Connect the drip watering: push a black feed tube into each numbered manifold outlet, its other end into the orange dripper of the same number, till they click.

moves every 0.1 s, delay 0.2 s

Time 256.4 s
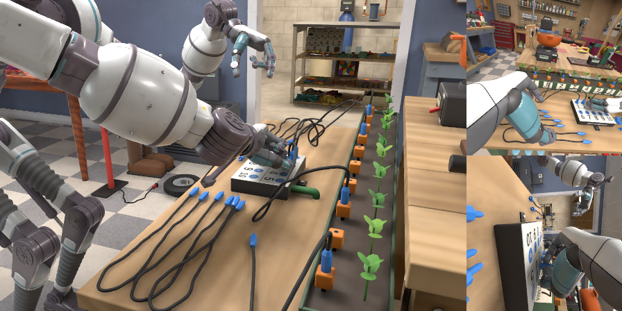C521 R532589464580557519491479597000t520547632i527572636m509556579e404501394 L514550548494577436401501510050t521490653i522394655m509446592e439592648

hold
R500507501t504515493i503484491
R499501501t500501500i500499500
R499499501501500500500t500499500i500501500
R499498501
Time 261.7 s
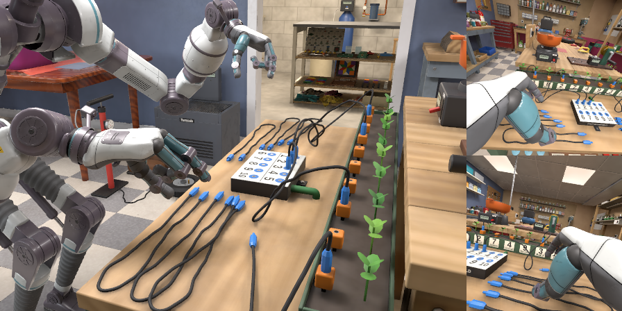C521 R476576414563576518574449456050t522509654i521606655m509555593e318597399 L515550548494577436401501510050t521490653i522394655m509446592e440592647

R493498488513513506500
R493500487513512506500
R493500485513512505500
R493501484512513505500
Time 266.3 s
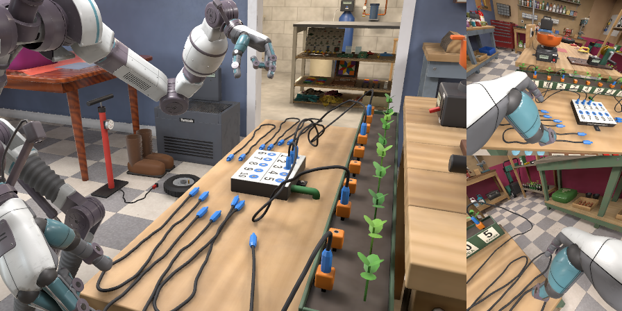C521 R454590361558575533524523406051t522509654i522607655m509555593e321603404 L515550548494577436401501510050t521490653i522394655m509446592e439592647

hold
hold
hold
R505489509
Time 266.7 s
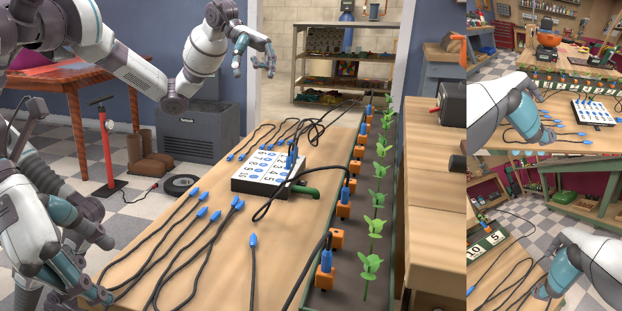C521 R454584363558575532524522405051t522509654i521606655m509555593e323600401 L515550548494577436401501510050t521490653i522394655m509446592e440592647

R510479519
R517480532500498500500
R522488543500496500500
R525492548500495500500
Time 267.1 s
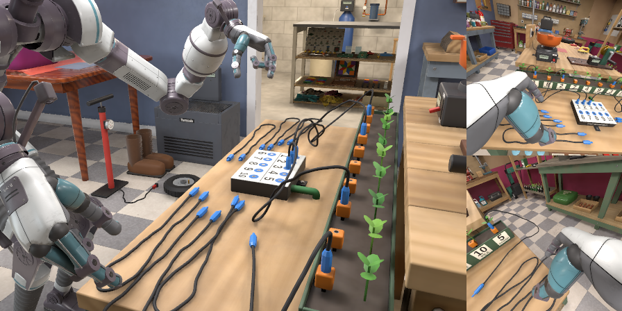C521 R457579369558575532524522406051t522509654i521606655m509555593e326600400 L515550548494577436401501510050t521490653i522394655m509446592e440592647

R525493549500494500500
R524495550501493500500
R524495549501492500500
R525495549500491500500
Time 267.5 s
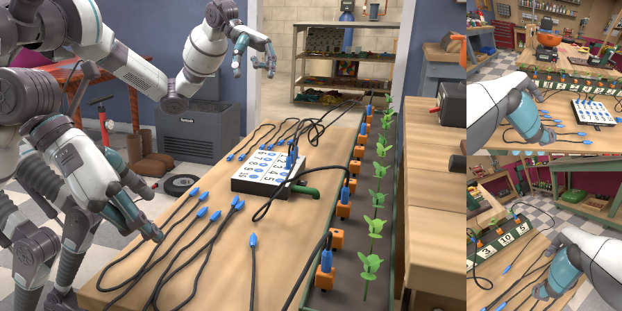C521 R467576389555575537531522408051t522509654i521606655m509555593e336601402 L515550548494577436401501510050t521490653i522394655m509446592e440592647

R525495548500491500500
R524495549501491500500e529500507
R524495549501490500500
R525495548500490500500
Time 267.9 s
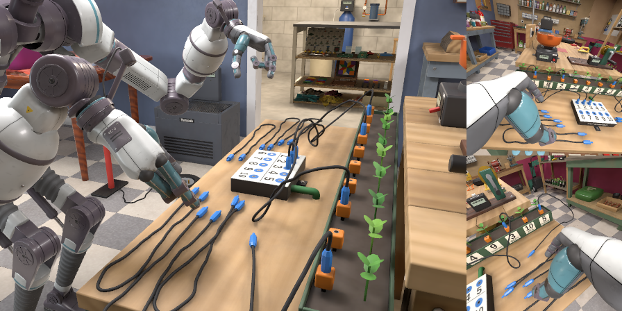C521 R478574411550575543542522412051t522509654i521606655m509555593e349602405 L515550548494577436401501510050t521490653i522394655m509446592e440592647

R525495549500491500500
R525497549501492499500
R524502547501493499500
R521517540500494500500
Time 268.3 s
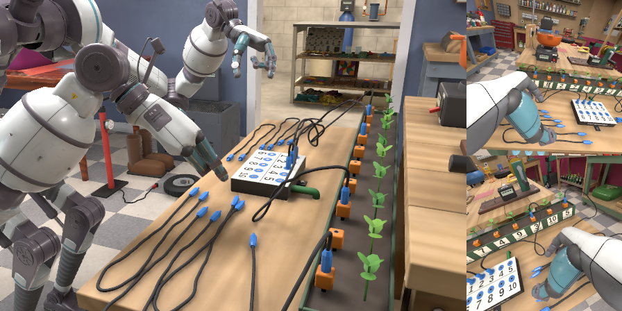C521 R488571432544575550554523419051t522509654i521606655m509555593e363602409 L515550548494577436401501510050t521490653i522394655m509446592e440592647

R516531530500495500500
R508537517501497500500
R502533506501498499500e483512505
R500519500
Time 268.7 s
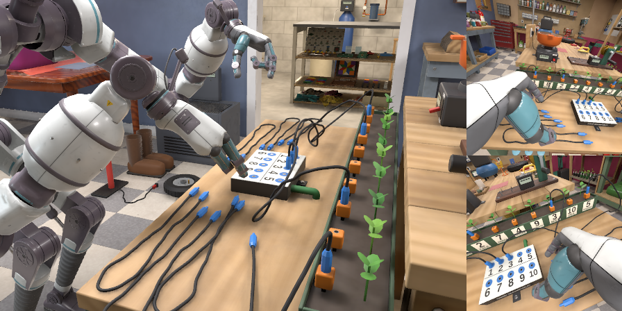C521 R496580448539575553560523424051t522509654i521606655m509555593e371605417 L515550548494577436401501510050t521490653i522394655m509446592e440592648

R500506499
hold
hold
R500505500
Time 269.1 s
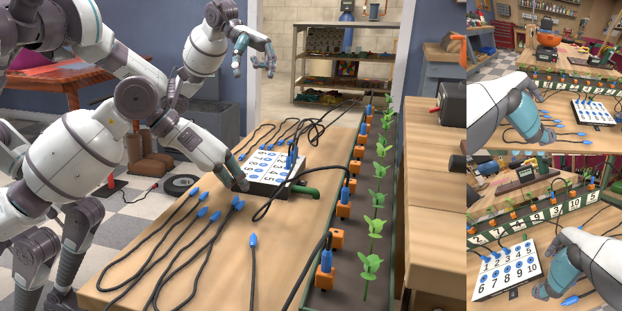C521 R496587449539574554562523425051t522509654i521606655m509555593e367609418 L515550548494577436401501510050t521490653i522394655m509446592e440592647

R500509500
R500511501
R500510501499500500500
R500509500
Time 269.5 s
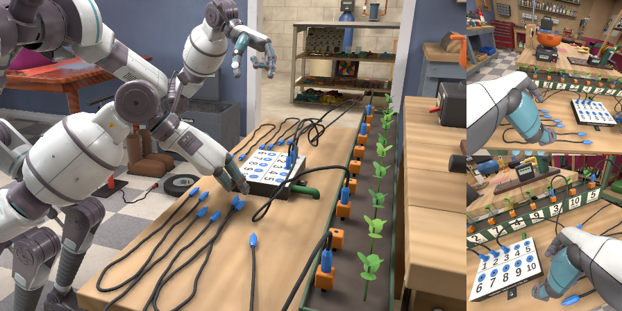C521 R497589449539574554562523425051t522509654i521606655m509555593e365609419 L515550548494577436401501510050t521490653i522394655m509446592e440592647

R500507500
R496505501
R490503502
R483503503
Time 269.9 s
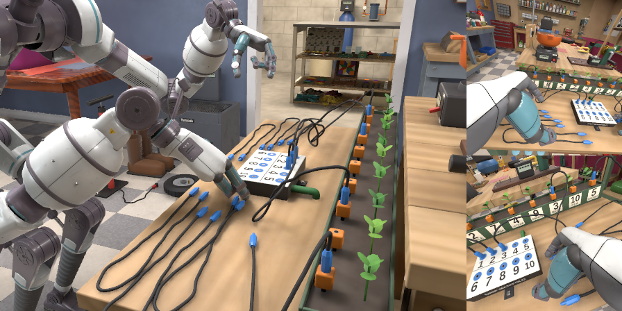C521 R496592449539575554562522424051t522509654i522606655m509555593e364611420 L515550548494577436401501510050t521490653i522394655m509446592e440592647

R479502502
R483502495i498499500
R492502487
R505502482
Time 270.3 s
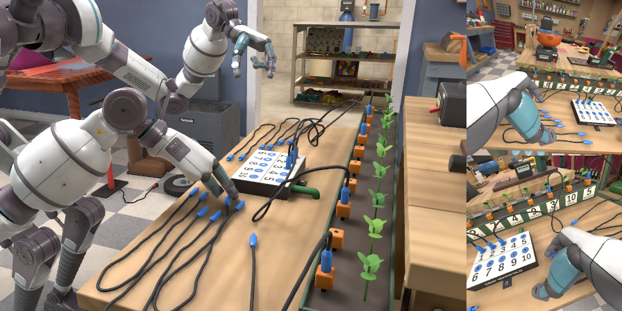C521 R489593450540575553562521424051t522509654i523607655m509555593e358612419 L515550548494577436401501510050t521490653i522394655m509446592e440592647

R513502481
R515502483
R512502488i499505499
R506499495i498507499
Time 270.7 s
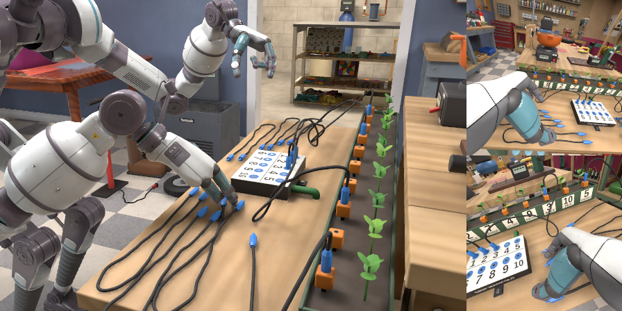C521 R492593443539575554562522424049t522509654i522602655m509555593e357611417 L515550548494577436401501510050t521490653i522394655m509446592e440592647

R500495500e503496497
R499489501i499505500e505494496
R500484500i501501500
R500488500i501498500
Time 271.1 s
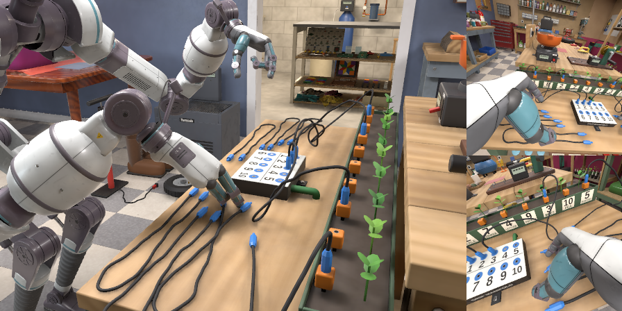C521 R493591441539575554562522424052t522509654i520608654m509555593e359609416 L515550548494577436401501510050t521490653i522394655m509446592e440592647

hold
hold
hold
R505494491t500502499i501494494
R510489483499501500500t500504498i502491489
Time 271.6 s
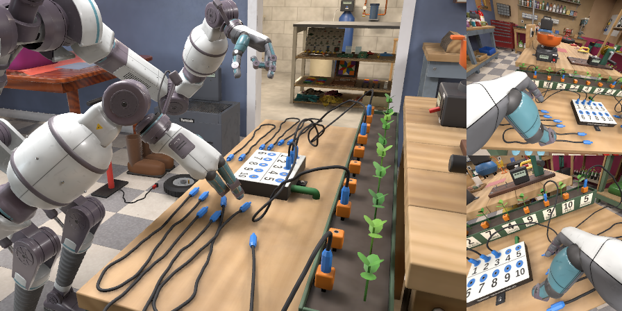C521 R493587441539575554562522424051t522509654i521607654m509555593e361607415 L515550548494577436401501510050t521490653i522394655m509446592e440592647

R511495480496505497500t501507492i503490484
R509507483492510494500t502510484i503491487
R507513487489512493500t502509483i502491493
R506512490488512493500t501508488i501491498
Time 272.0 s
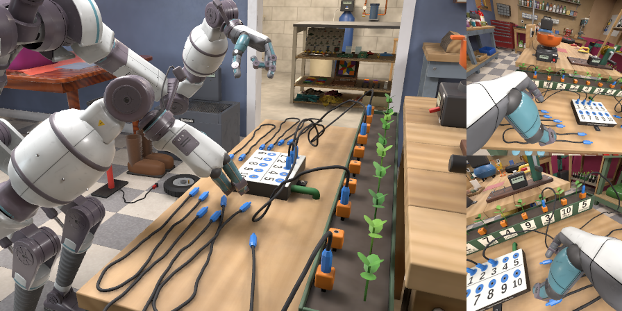C521 R497585435542575551560519422040t522514651i523596642m509555593e364605414 L515550548494577436401501510050t521490653i522394655m509446592e440592647

R505516492491509494500t500508495i500497500
R504520493495505496500t500507499
R502514496497503498500t500500501i500497499m500500499
Rt500495500i500498500m500499500
